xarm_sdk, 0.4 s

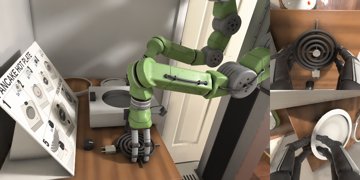R 439 -237 871, 41 -9 -91, 89 -20 42, 5, tips 18 -13 147, 18 8 147, -18 12 146, -18 -9 147. L 518 193 866, -1 1 -100, 3 100 1, 114, tips 19 67 148, 18 -64 148, -18 -63 148, -18 63 148. Base. Camera 683 671 1315, -26 -86 -44, -97 24 10
right.set_servo_cartesian([438.5, -236.7, 871.4, 155.3, -0.2, 77.5])
right.set_gripper_position(35)
right.move_thumb(18.4, -12.9, 146.5)
right.move_index(18.4, 8.4, 147.1)
right.move_middle(-18.4, 11.6, 146.4)
right.move_ring(-18.4, -8.6, 146.7)
left.set_servo_cartesian([517.7, 193.4, 865.6, 179.4, -0.3, 178.1])
left.set_gripper_position(771)
left.move_thumb(18.9, 66.6, 147.6)
left.move_index(18.4, -63.7, 147.7)
left.move_middle(-18.4, -63.2, 147.9)
left.move_ring(-18.4, 63.1, 148.2)
base.move(0.0, 0.0, 0.0)

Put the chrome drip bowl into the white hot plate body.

right.set_servo_cartesian([439.2, -233.9, 896.7, 154.7, -0.2, 78.8])
right.set_gripper_position(0)
right.move_thumb(18.4, 16.2, 130.2)
right.move_index(18.4, -31.9, 118.3)
right.move_middle(-18.4, -27.6, 120.3)
right.move_ring(-18.4, 29.7, 119.0)
left.set_servo_cartesian([517.2, 193.7, 864.1, 179.7, -0.2, 178.2])
left.set_gripper_position(670)
left.move_thumb(17.5, 26.8, 148.6)
left.move_index(19.4, -7.6, 143.7)
left.move_middle(-17.4, -8.1, 144.0)
left.move_ring(-17.4, 8.1, 144.2)
base.move(-0.1, 0.2, 0.0)
